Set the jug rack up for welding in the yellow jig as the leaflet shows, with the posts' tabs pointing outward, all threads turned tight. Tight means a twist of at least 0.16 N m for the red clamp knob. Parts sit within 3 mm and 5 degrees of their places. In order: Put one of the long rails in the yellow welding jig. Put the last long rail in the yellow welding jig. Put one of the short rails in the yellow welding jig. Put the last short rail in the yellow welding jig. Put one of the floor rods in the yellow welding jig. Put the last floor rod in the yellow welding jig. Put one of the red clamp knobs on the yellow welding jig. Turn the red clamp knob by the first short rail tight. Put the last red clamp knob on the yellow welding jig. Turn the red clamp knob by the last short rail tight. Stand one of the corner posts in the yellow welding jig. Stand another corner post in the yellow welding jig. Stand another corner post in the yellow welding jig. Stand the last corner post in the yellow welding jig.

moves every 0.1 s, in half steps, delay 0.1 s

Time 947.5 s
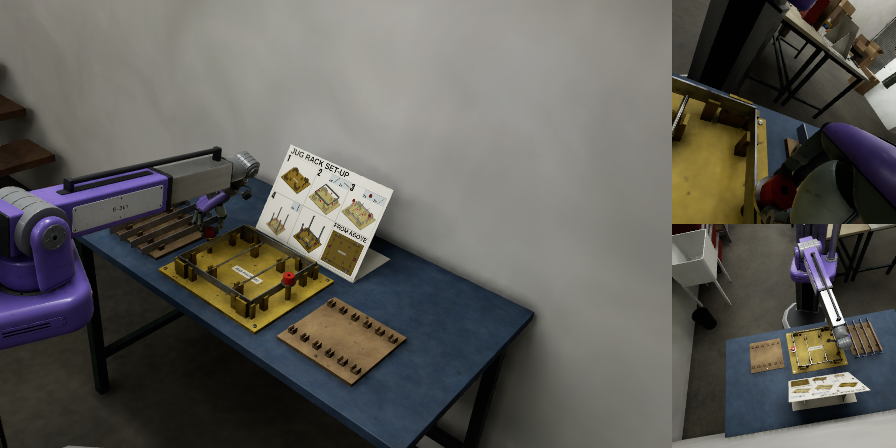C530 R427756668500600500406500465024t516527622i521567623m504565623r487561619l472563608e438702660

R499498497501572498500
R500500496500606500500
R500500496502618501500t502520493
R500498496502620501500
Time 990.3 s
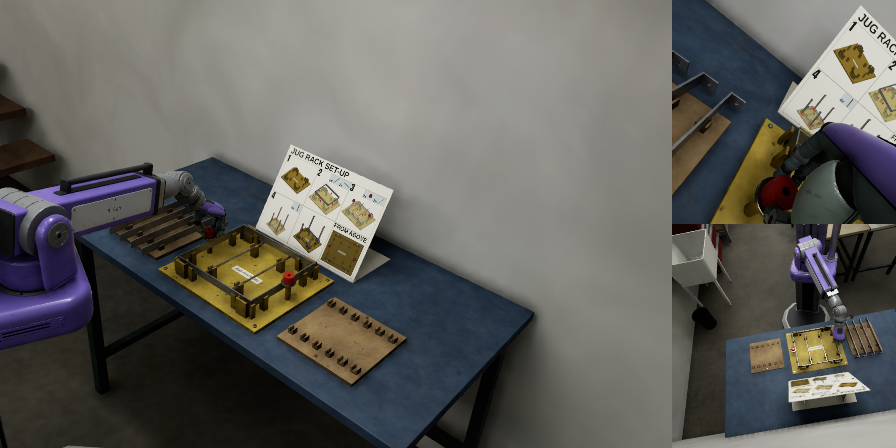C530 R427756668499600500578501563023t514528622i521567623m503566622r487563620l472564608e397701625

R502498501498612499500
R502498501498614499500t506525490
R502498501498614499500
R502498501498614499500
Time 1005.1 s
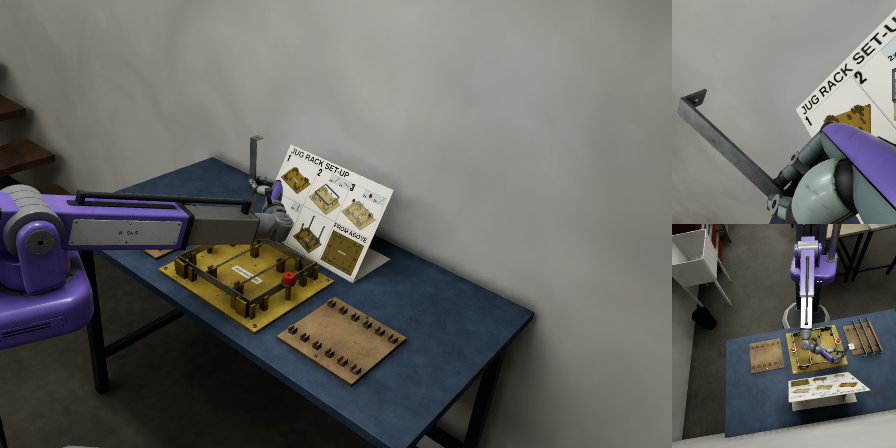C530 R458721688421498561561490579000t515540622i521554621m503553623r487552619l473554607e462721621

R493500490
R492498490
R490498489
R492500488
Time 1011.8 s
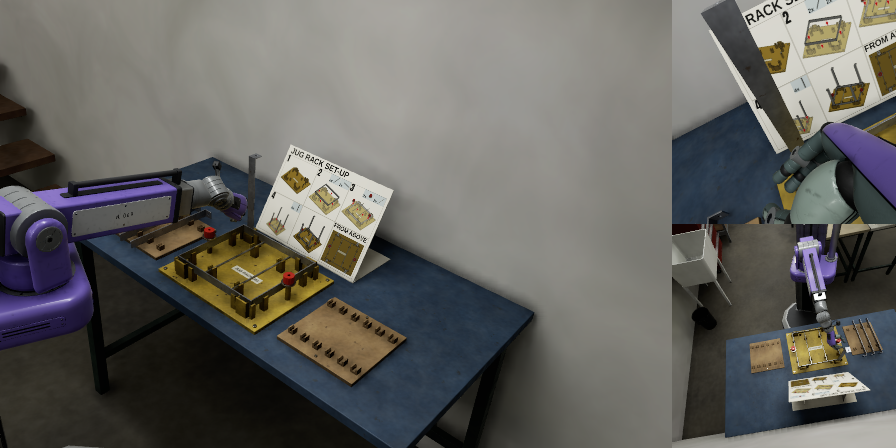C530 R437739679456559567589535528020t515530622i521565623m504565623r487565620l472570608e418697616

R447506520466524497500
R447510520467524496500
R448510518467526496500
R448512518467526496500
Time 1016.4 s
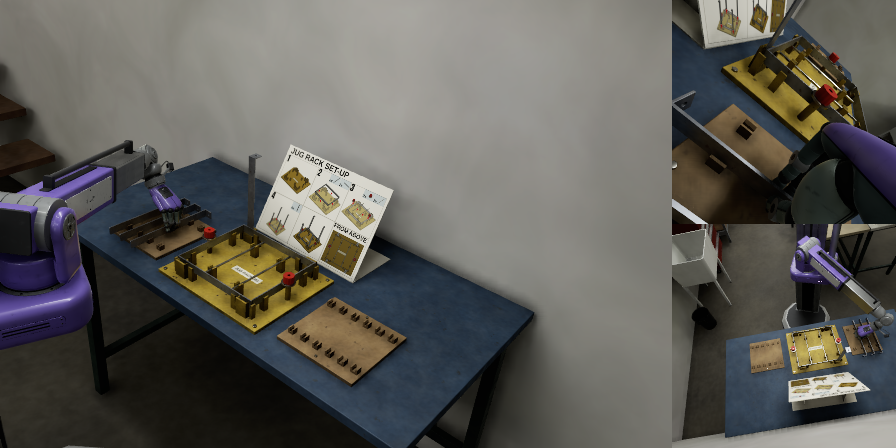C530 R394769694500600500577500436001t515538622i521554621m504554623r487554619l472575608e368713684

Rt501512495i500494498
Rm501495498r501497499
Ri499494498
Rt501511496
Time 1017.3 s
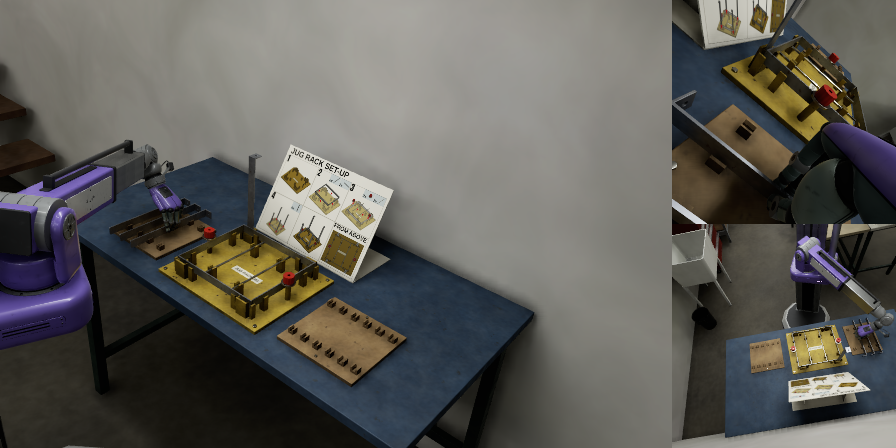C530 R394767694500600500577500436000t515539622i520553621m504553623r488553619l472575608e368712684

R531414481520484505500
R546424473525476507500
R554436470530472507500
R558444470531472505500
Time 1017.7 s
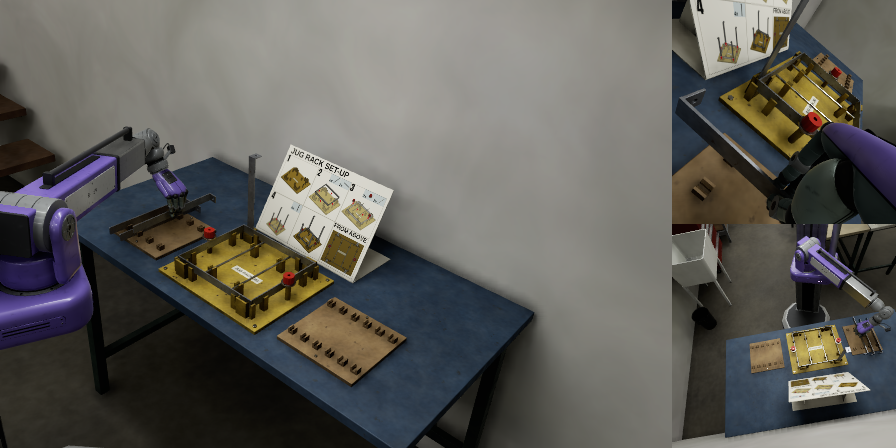C530 R399752691496599511583509445000t515539622i520554621m505553622r488552619l473575608e373696673

R561446469531472505500
R561446469531472505500
R563444469531472505500
R563444469530472507500
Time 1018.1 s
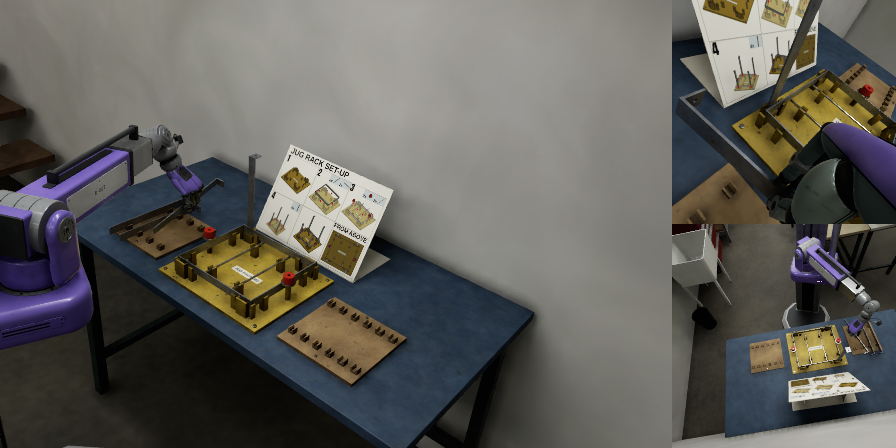C530 R411741686488595529591523465000t515539622i520554621m505553623r488552619l473575608e384686653

R561442469532472508500
R558442470532472506500
R556442469532474506500
R555442471531474505500
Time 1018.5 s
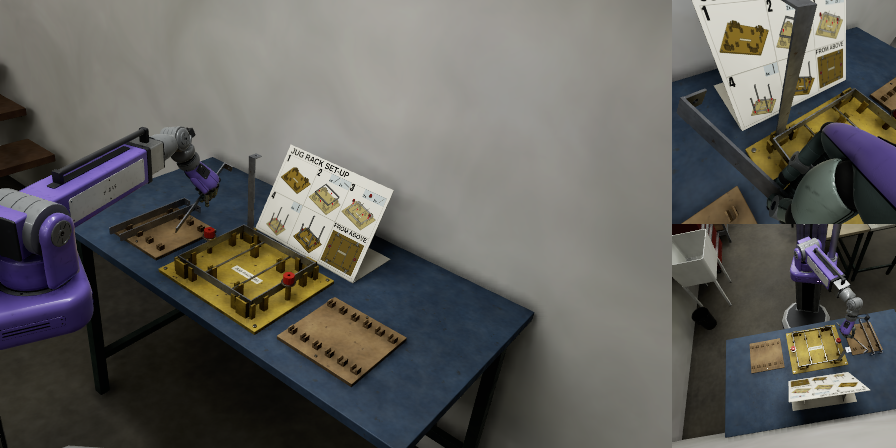C530 R422730681475586545594532490000t515539622i520554621m505553623r488552619l473575608e397679635

R556442469531474505500
R555446466531474504500t501512495i500494498m500497499r499500500
R559452463533474504500
R562458460536474503500
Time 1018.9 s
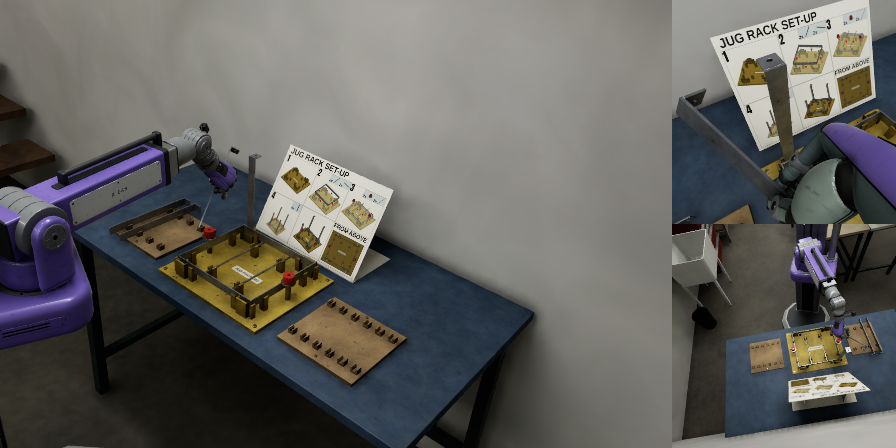C530 R433719676463574556592536514000t515539622i520554621m505553623r488552619l473575608e411675620

R568464459536476503500
R573472457536480503500
R580478455537480502500
R589486455539482502500
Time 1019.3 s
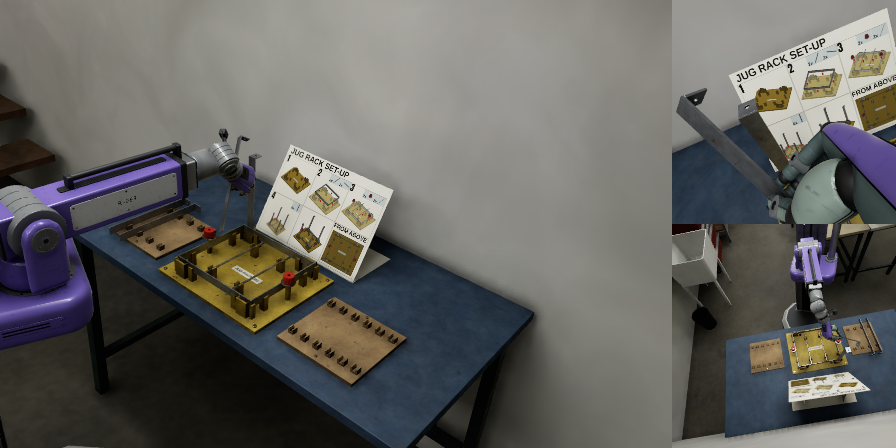C530 R446711669451558565587532537000t515540622i521554621m504553623r487552619l472575608e427676606

R598490455539482502500
R605498454539482502500
R609502455539482502500
R611504459538482504500
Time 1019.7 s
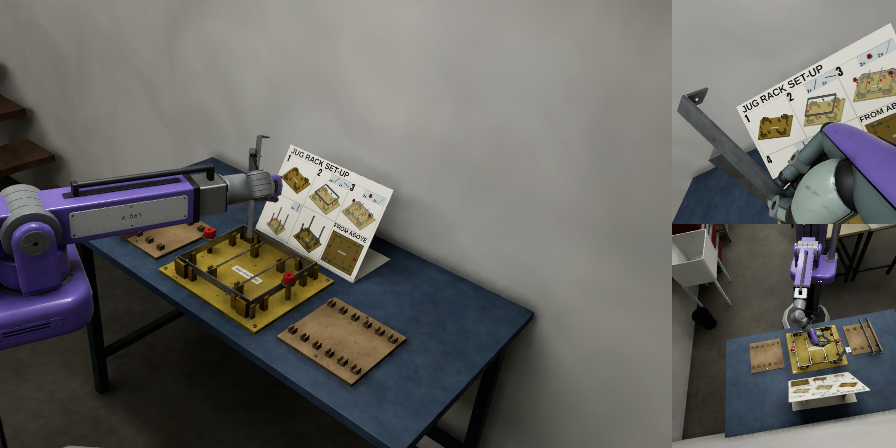C530 R464709660442540571581521555000t515540622i521554621m504553623r487552619l472575608e450685595

R611504461540480505500
R609504460538482504500
R608502462538482504500
R600506465536484503500
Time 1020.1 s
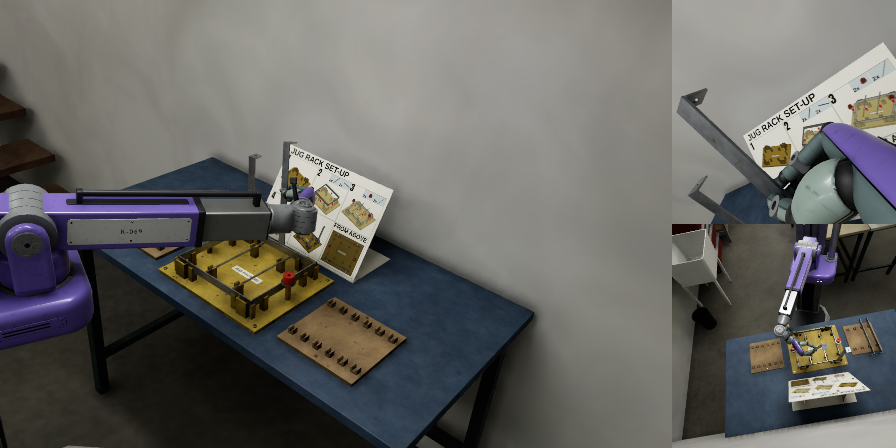C530 R486709653432519570572507569000t515540622i521554621m504553623r487552619l472575608e477698588

R588512468534484503500
R562522476526488501500
R538530484517492501500
R514522493508496502500
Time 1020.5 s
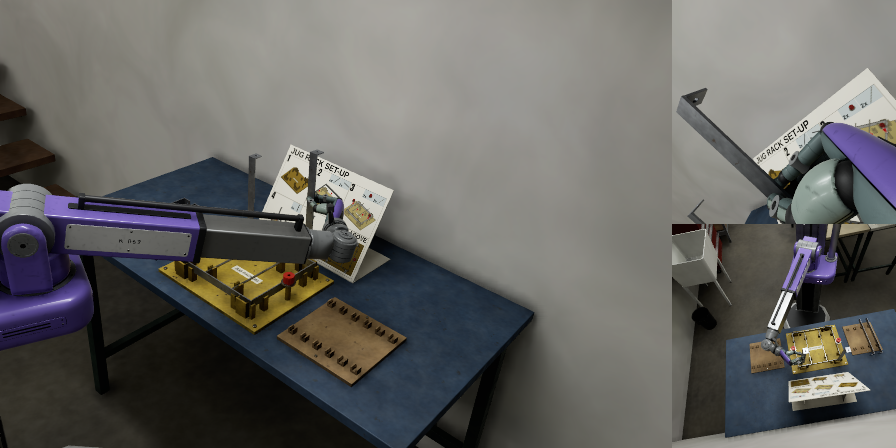C530 R504712646424503565565492576000t515540622i521554621m504553623r487552619l472575608e501711585

hold
hold
hold
Rt501511496r501500500
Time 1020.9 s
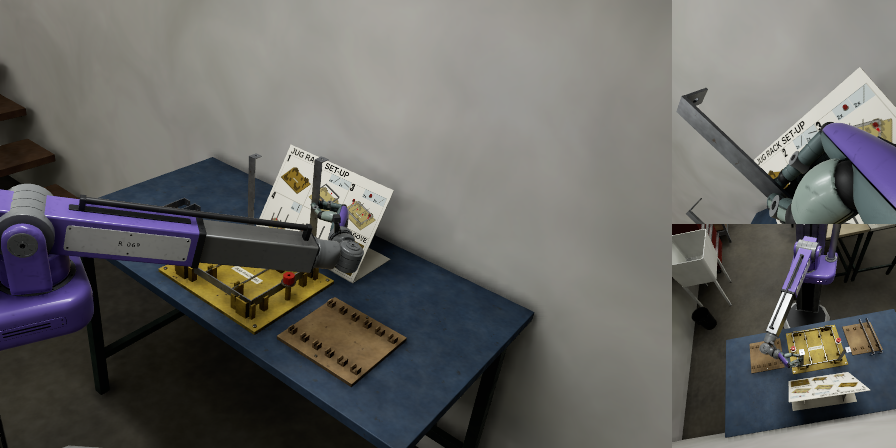C530 R506715646423500564563489577000t515540622i521554621m504553623r487552619l472575608e504715585

hold
R496496498
hold
hold
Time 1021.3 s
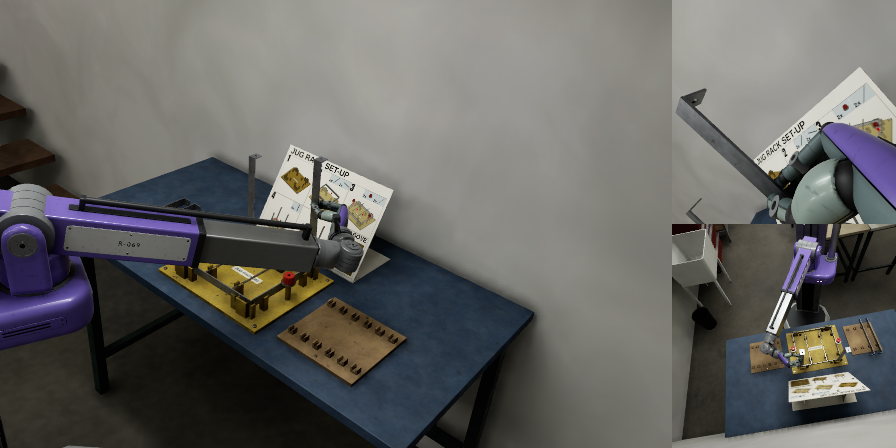C530 R506715646423500564563489577000t515540622i521554621m504553623r488552619l472575608e503715585

hold
hold
R500502500
R501506503
R501508503
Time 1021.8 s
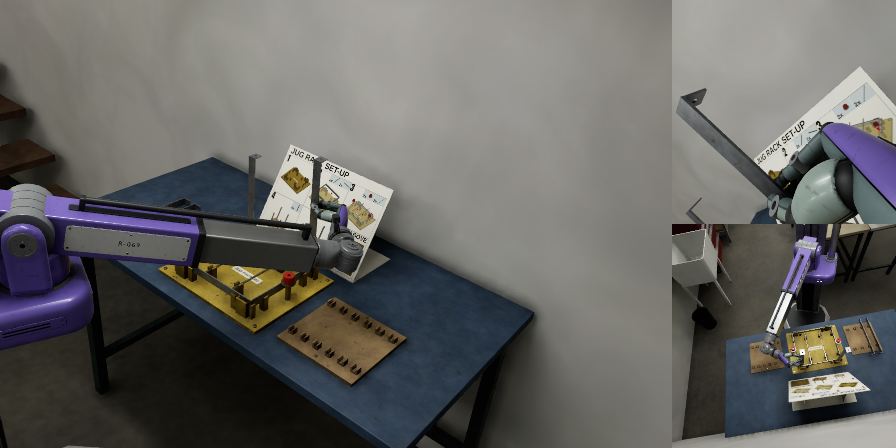C530 R506715646423500564563489577000t515540622i521554621m504553623r488552619l473575608e503715585

R499508502
R499508502
R501510503
R501510503499502502500
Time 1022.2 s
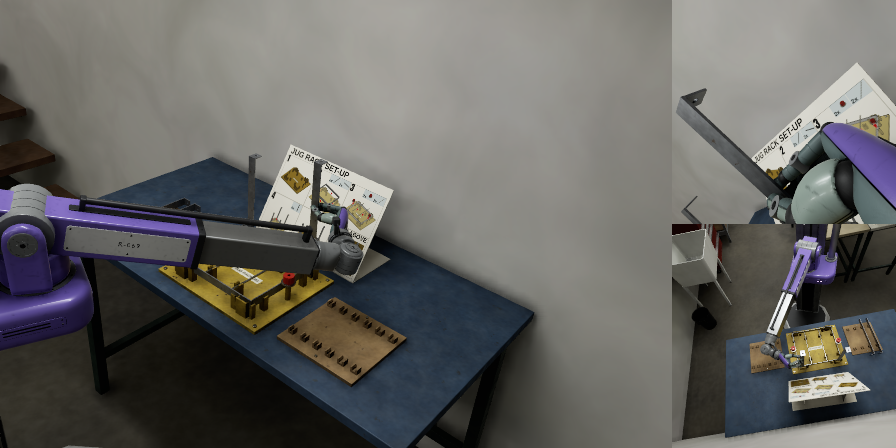C530 R506717647423500564563489577000t515540622i521554621m504553623r488552619l473575608e504717586

R499508502
R499508502
R499510502
R499510502
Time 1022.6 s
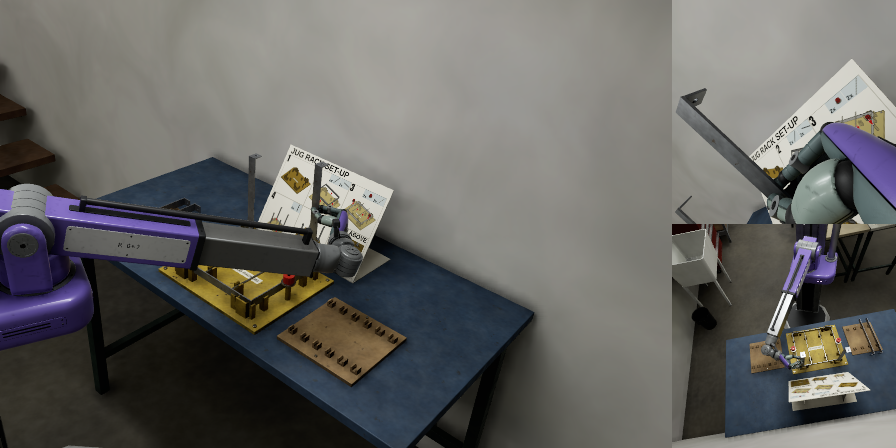C530 R506720647423500564564490576000t515540622i521554621m504553623r488552619l473575608e504719587

R498508499
R497506497
R494502493
R492500490
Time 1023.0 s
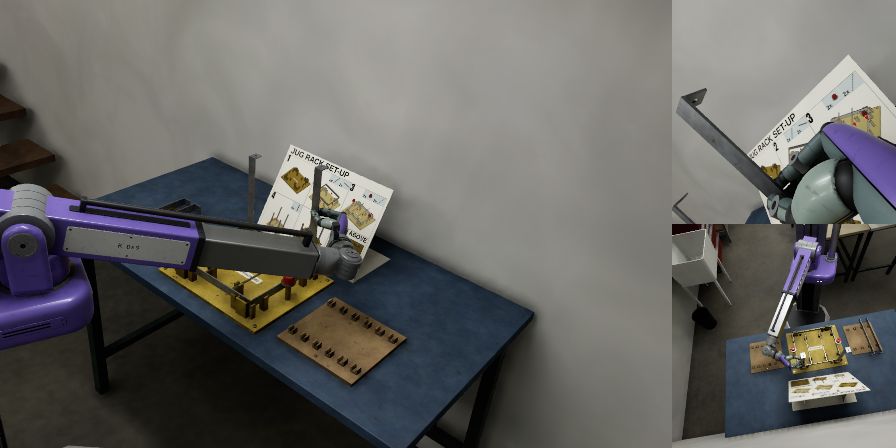C530 R506722648423500564564490576000t515540622i521554621m504553623r488552619l473575608e504721587

R490498489
R492498490
R493500490
R496504494
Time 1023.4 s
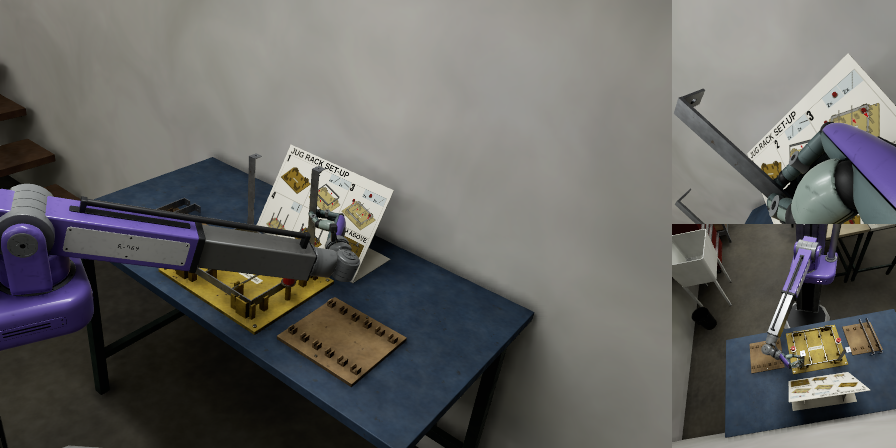C530 R505722646423500564564490576000t515540622i521554621m504553623r488553619l473575608e502722585

R497508497
R500508500503500499500
R502508501503500497500
R501508503504500495500
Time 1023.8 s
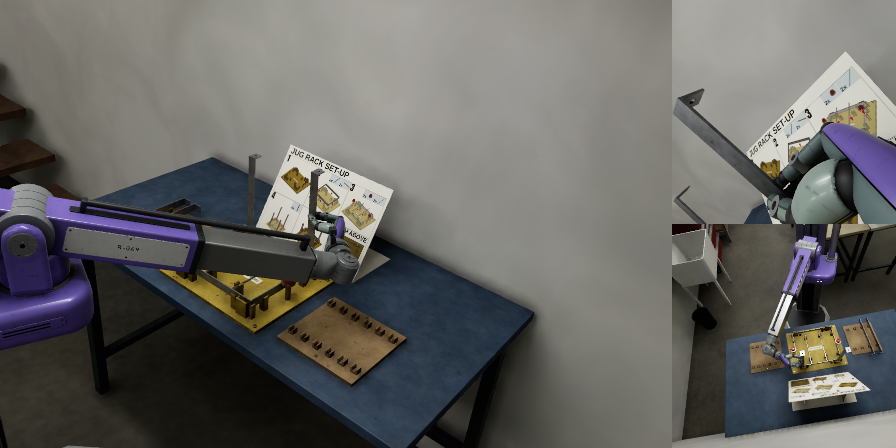C530 R505724646423499564564489576000t515540622i521554621m504553623r488553619l473575608e502723585

R501508503504500495500
R501508503504500495500
R502508501503500497500
R500508500
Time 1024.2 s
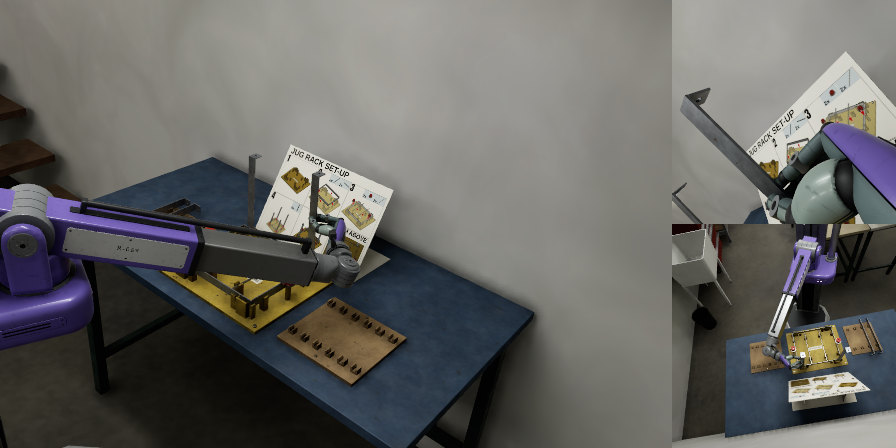C530 R505726646423500564564485576000t515540622i521554621m504553623r488552619l473575608e503726586

R500510500
R498510499
R498510499
R499508497
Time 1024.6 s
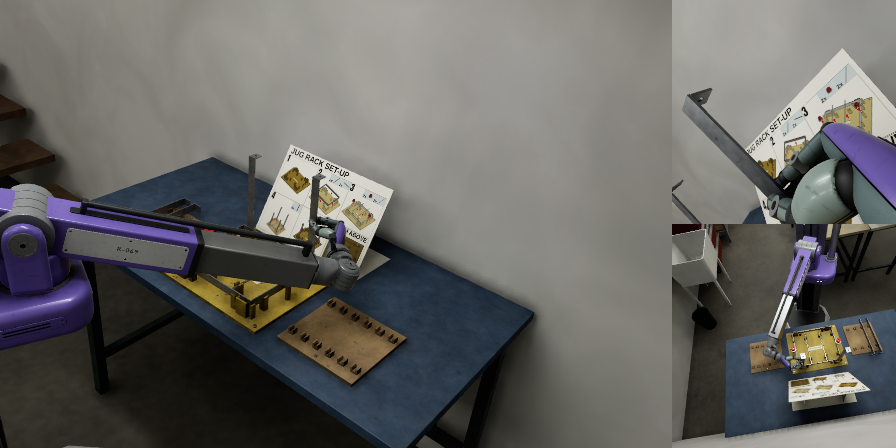C530 R505729647423500564564485576000t515540622i521554621m504553623r488552619l473575608e503729586

R499510497
R499510497
R498510499
R498508499
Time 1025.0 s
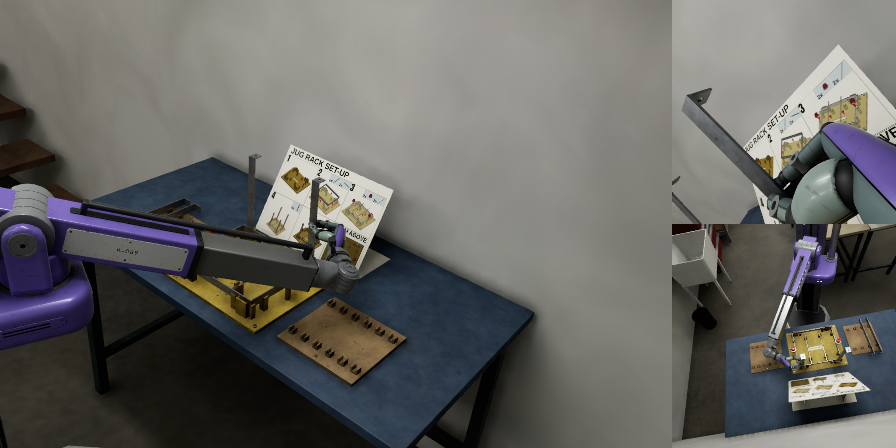C530 R505731647423500564564485576000t515540622i521554621m504553623r488552619l473575608e503731586

R498510499
R499510497
R499510497
R499508497
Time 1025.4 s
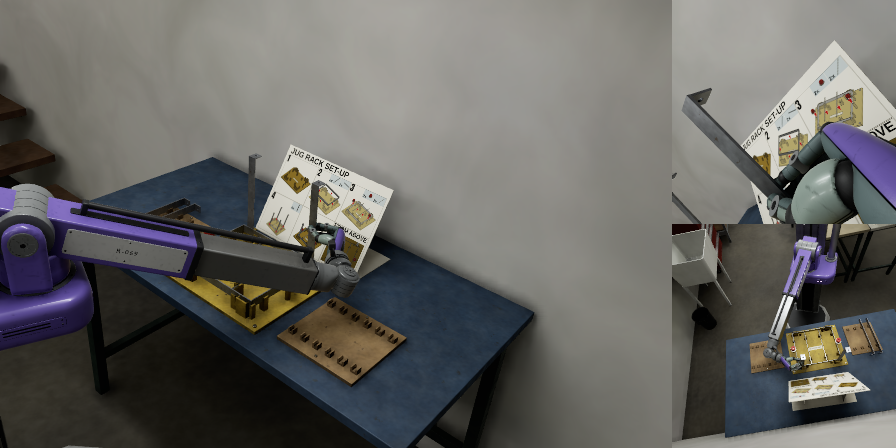C530 R505734647423500564564485576000t515540622i521554621m504553623r488552619l473575608e504733586

R498508499
hold
hold
Rt500510496
hold
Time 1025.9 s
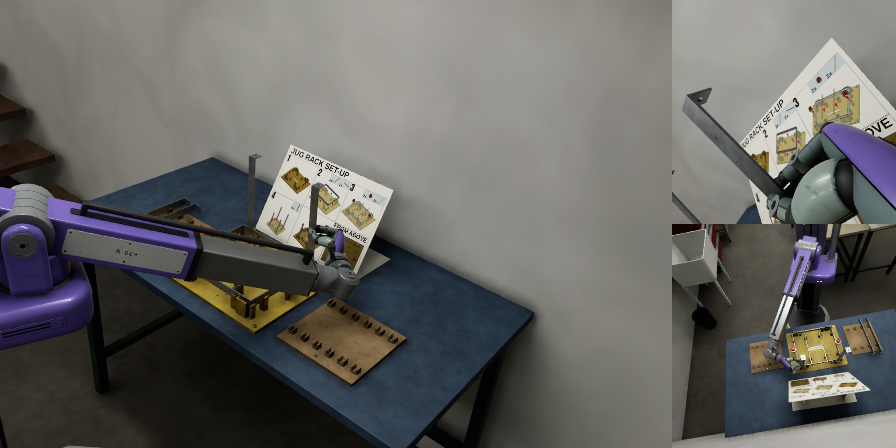C530 R505735647423500564564485576000t516540622i521554621m504553623r488552619l473575608e504735587

hold
R499500497t500505498i500497499m500498499
R499502497t500501500i500501500m500501500
Rt500499500r500501500l500501500
Rm500501500
Rt499499500i500500501m500501500r500502500l500502500
Rt500499500r500502500l500502500
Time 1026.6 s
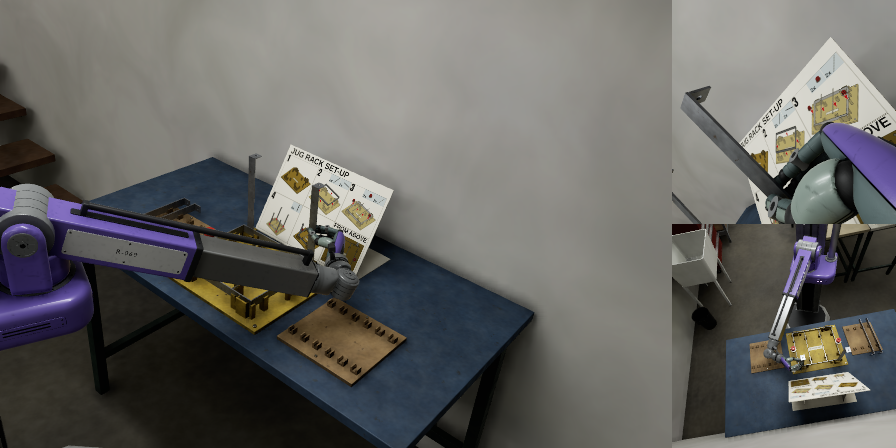C530 R505736647423500564564485576002t516538622i521556621m504554623r488553619l472575608e504735586

Rt500495500i500505501m500505500r500506500l500505499
Rt499491500i500508502m500510500r500507500l500508498
Rr500508500
Rt499496500m500506500r500507500l500503499
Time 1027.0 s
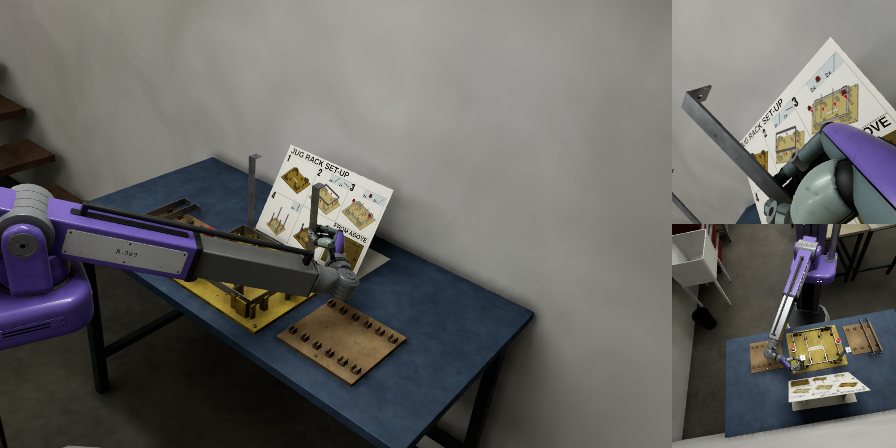C530 R505736647423500564564485576014t516532622i521562623m504561623r488559619l472582606e504735586

Ri500502500
Rl500498500
Rl500497501
Rl500498501
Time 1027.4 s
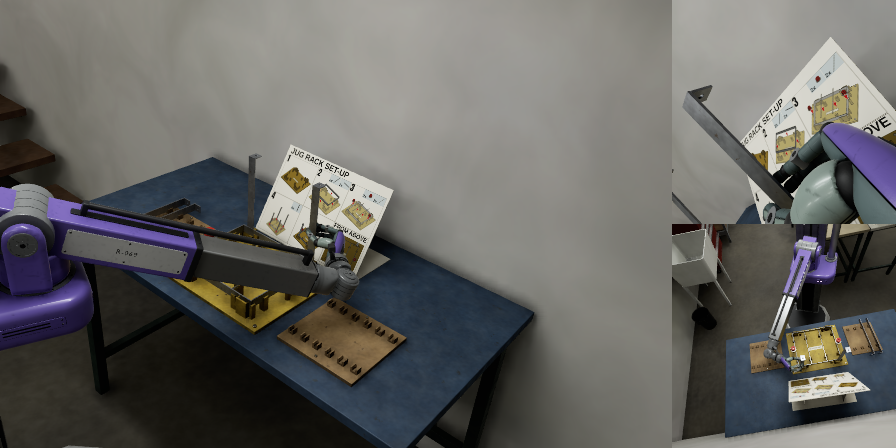C530 R505736647423500564564485576020t515530622i521565623m504565623r488565619l472582606e504735586

Rl500498501
Rl500498501
Rl500497501
Rl500497501
Rl500497500
R509498491l500497500
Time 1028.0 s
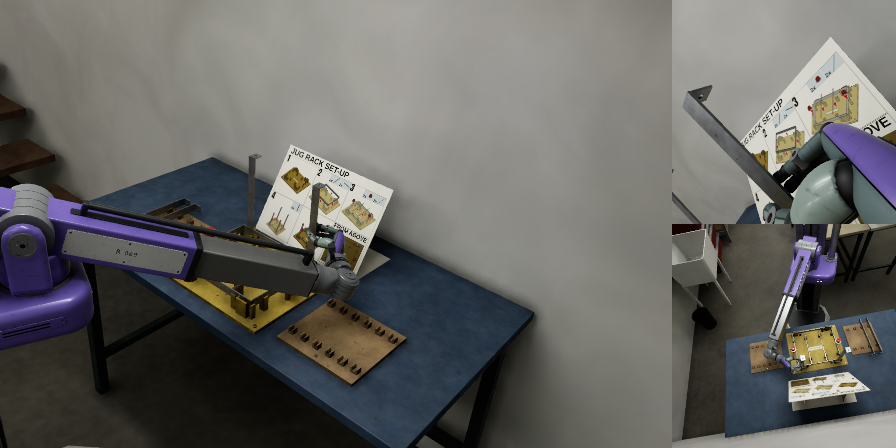C530 R505736647423500564564485576020t515530622i521565623m504565623r488565619l472578607e504735586

R527498475l500497500
R537498462501498498500
R538498456499498497500l500498501
R518496451497496492500l501497500
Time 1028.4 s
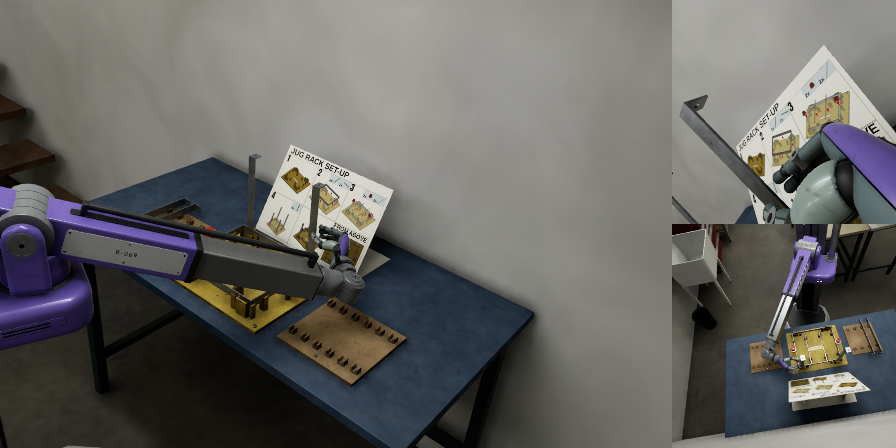C530 R510736643423500564563485576020t515530622i521565623m504565623r488565619l472574607e508735583

R491494443494492484500
R469494439493486477500l500497500
R460496440492486474500l500497500
R463496447490486478500l500497500
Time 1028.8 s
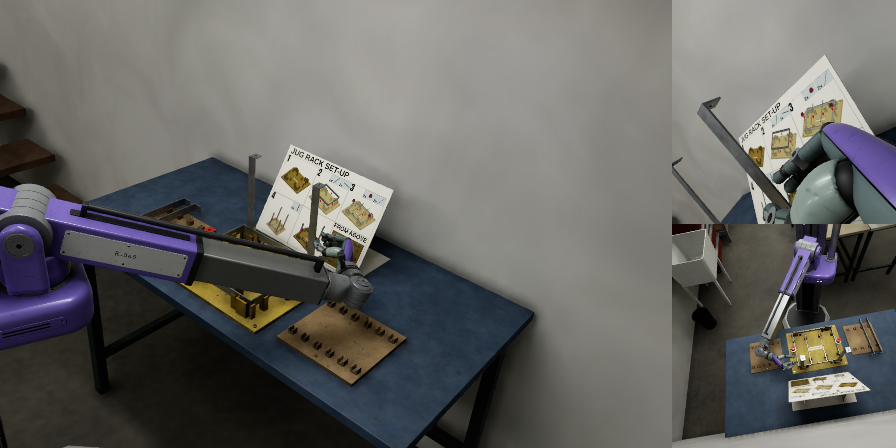C530 R510736632420509560558482580020t515530622i521565623m504565623r488565619l473571607e511732575

R469496457492488483500l500497500
R480496471494492489500
R491498487
R495498496
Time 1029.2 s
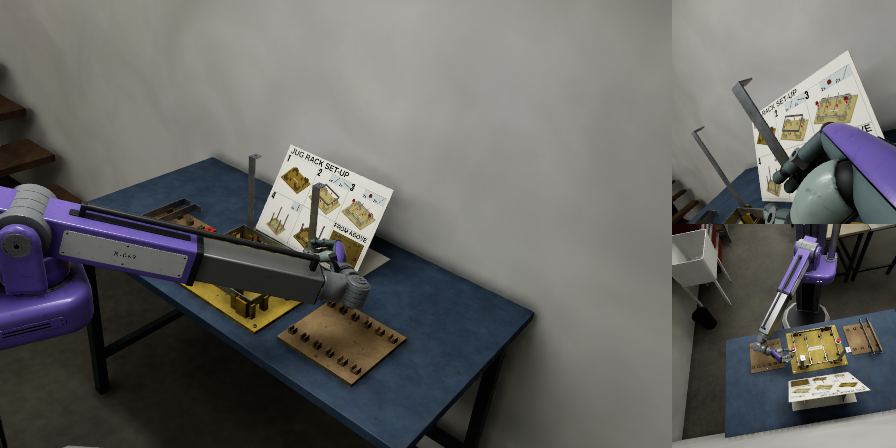C530 R504736623418522553549479584020t515530622i521565623m504565623r488565619l472568608e508727569

hold
R498498499
hold
B492501500
B479503500
